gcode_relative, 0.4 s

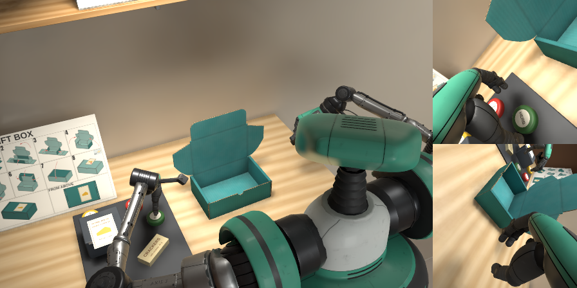R 530 -275 1004, 34 0 -94, 0 100 0, 36, tips 15 21 125, 23 72 125, 6 73 125, -10 40 66, -22 39 60. L 544 264 962, 6 3 -100, -94 34 -5, 79, tips 15 0 124, 24 -93 126, 6 -94 125, -10 -40 66, -21 -39 60. Base. Camera -410 470 1912, 72 -32 -61, -43 -90 -4

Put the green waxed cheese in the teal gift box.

T1 G91 G1 X0.0 Y0.0 Z0.0 A0.0 B0.0 C0.0 S36.7
T2 G91 G1 X2.2 Y9.5 Z-0.9 A-1.7 B1.9 C5.7 S79.3
